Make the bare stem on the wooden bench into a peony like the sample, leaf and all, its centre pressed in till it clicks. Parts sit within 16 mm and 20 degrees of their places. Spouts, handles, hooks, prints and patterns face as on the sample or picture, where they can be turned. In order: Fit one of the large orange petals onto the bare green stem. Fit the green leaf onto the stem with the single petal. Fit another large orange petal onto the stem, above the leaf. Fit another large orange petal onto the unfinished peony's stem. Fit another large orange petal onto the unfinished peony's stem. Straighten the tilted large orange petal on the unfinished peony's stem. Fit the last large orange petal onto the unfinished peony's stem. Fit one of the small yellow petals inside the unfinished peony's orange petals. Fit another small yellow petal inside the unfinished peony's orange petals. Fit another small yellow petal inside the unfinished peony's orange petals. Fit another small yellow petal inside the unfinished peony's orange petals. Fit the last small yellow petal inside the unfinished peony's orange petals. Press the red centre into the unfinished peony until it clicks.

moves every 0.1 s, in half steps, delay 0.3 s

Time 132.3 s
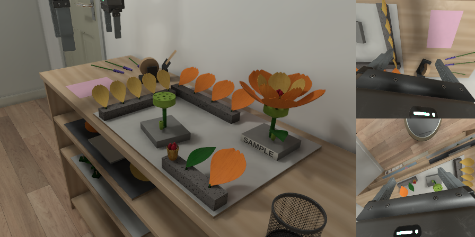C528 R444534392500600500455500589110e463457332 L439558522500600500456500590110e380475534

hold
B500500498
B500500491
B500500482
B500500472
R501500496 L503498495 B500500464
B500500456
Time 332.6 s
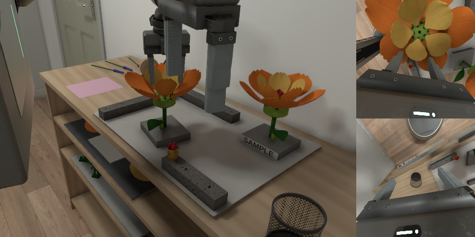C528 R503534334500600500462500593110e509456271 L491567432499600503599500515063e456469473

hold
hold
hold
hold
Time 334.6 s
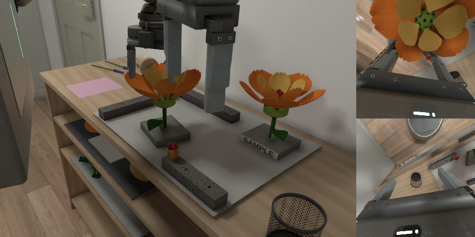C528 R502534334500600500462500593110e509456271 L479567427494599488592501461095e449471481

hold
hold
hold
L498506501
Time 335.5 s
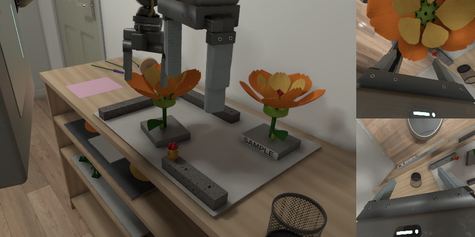C528 R502534334500600500462500593110e509455271 L477569426493599486589500455095e450473482

L516502478
L514500485
L504494492
L497488499
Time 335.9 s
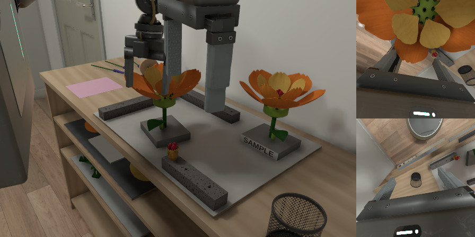C528 R502534334500600500462500593110e509455271 L479572423493599487589500455095e454474479

L496476501
L499468503
L498470501
L500478500
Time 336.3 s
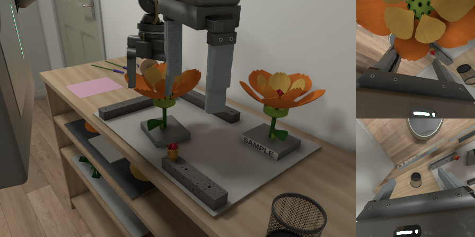C528 R503534334500600500462500593110e509455271 L480571422493599487589500455095e454473478

L500488500
hold
hold
hold
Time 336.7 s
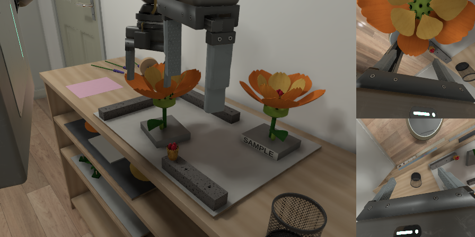C528 R502534334500600500462500593110e509455271 L480565422494599487589500455095e451470478

L505490509500506500460
L510480522501518497460
L517476539502544493460e477480506
L522480552503568489460e475478502
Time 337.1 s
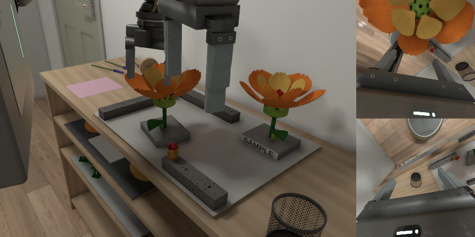C528 R503534334500600500462500593110e509455271 L480565422493599487589500454095e451470478

L526488559504584486460
L526496559506586487460
L528504558507588489460
L527510556508588491460e497496499
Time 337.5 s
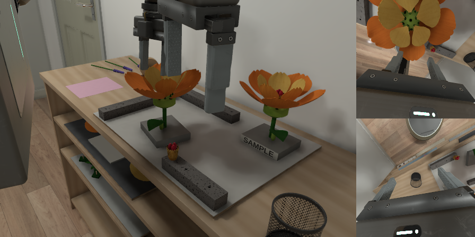C528 R502534334500600500462500593110e509456271 L484561430495599490569496428057e448467479

L522528547508586491465e506504498
L517544539508578493500e515524508
L508548523507552496500e520542516
L503540509503524497500
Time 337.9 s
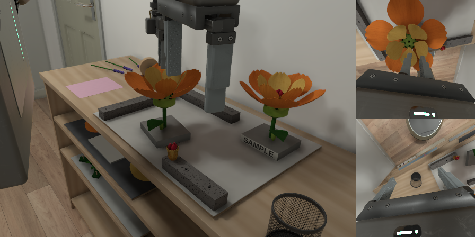C528 R503534334500600500462500593110e509456271 L489563442498600497509497400007e446466480

L501524502
L499510498
hold
hold
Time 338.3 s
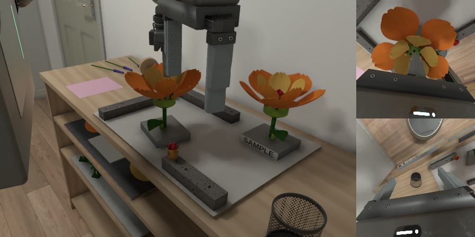C528 R503534334500600500462500593110e509456271 L491571445500600500485500401000e449472482

hold
L500510500
L500520500
L499534498
